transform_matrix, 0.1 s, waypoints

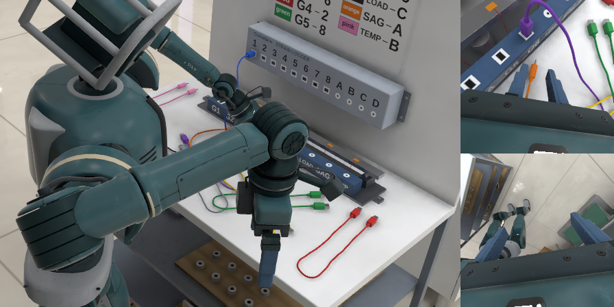R 312 -366 412, 0 0 -100, 0 -100 0, 110. L 444 457 50, 65 -18 -74, -28 -96 -1, 32. Base. Camera 171 -1109 1090, 9 82 -56, 100 -5 8
right matrix: 1.000 0.001 0.000 0.312 0.001 -1.000 0.000 -0.366 0.000 0.000 -1.000 0.412; gripper: 0.110
left matrix: 0.710 -0.279 0.647 0.444 -0.211 -0.960 -0.183 0.457 0.672 -0.006 -0.740 0.050; gripper: 0.032
base: 0.000 0.000 0.000

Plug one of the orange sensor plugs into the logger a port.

left matrix: 0.697 -0.329 0.637 0.449 -0.248 -0.944 -0.216 0.459 0.673 -0.007 -0.740 0.051; gripper: 0.024
